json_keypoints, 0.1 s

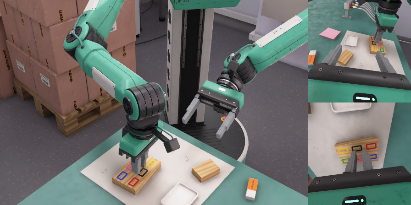R 729 -305 45, -6 -8 -100, 75 -66 1, 15. L 671 -135 107, 69 -64 -34, -68 -74 0, 88. Camera 1404 -353 751, -79 10 -60, 13 99 0
{"right": {"points": [736.3, -295.6, 164.1, 716.1, -293.2, 44.5, 742.6, -316.4, 44.8]}, "left": {"points": [588.4, -58.2, 147.4, 634.9, -174.5, 107.1, 707.9, -95.2, 106.7]}}

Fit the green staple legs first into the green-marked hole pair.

{"right": {"points": [726.6, -300.6, 161.9, 712.5, -290.6, 41.9, 738.8, -314.0, 42.0]}, "left": {"points": [588.5, -58.4, 147.3, 635.0, -174.7, 106.9, 708.0, -95.3, 106.5]}}
